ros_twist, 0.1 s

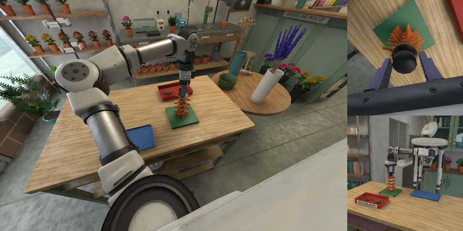R 683 -250 199, 0 0 -100, 92 -39 0, 52. Base. Camera 243 -28 559, 62 -24 -75, -36 -93 0

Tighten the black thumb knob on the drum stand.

twist: {linear: {x: 0.000, y: 0.000, z: 0.000}, angular: {x: 0.00, y: 0.00, z: 0.00}}
gripper: {position: 0.012}
cmd_vel: {linear: {x: 0.000, y: 0.000}, angular: {z: 0.00}}
